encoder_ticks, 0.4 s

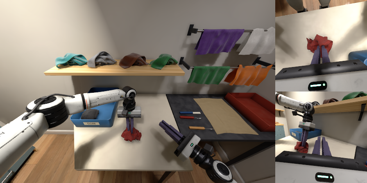R joints -24 26 -5 118 113 -23 92, 443 -137 132, 78 63 0, 63 -78 -7, 7. L joints 77 11 -95 66 -87 86 -125, 460 45 33, -25 0 -97, 1 100 0, 8. Torso joints 396. Base. Head 0 38. Camera 156 0 578, 79 0 -61, 0 -100 0
1771,2344,1986,3386,3339,1789,3089,7,2921,2171,969,2803,1059,3031,627,8,396,0,0,2048,2047,2478

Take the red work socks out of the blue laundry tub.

1772,2345,1985,3386,3338,1791,3092,9,2922,2180,962,2830,1037,3009,646,5,395,0,0,2048,2046,2478
